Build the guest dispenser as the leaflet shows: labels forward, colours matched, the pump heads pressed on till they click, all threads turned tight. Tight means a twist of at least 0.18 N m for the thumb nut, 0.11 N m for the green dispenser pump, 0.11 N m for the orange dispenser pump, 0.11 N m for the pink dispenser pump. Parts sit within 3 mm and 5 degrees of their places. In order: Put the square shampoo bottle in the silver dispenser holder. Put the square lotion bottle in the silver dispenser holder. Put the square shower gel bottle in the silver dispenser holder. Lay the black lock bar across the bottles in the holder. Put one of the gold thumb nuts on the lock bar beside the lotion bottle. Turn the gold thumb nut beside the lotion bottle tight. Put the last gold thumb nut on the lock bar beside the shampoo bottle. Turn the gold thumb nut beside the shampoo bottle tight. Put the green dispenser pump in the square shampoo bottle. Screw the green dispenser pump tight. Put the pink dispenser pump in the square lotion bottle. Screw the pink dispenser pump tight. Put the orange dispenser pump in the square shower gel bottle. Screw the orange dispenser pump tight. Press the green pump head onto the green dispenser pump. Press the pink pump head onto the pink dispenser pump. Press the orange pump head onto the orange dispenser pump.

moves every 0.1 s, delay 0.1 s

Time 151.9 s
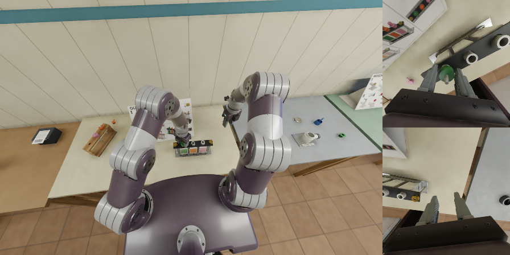C556 R560664370500600499589501546038e553556323 L490683349500600500579500439042e478564319

L500499498500497500460
L499499498500498500460
L499499499500499500460
hold
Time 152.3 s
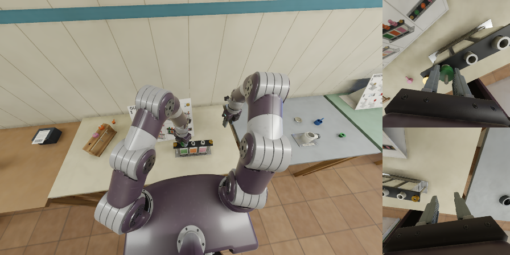C556 R560664370500600499589501546038e553556323 L490683349500600500581500441032e478564318

L499499499501504500500
L499499498501525500500
L499500498500548500500
L499500499500559500500
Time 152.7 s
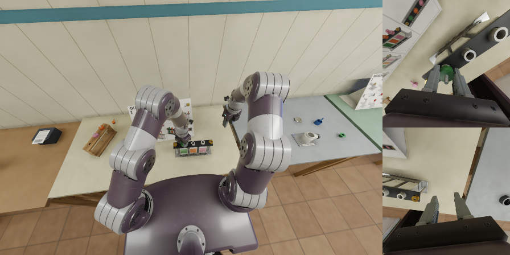C556 R560664370500600499589501546038e553556323 L490683349500600501556501417032e478564318

L499499499500560500500
L499499499500560500500
L499499500499561500500
L499499499500561500500
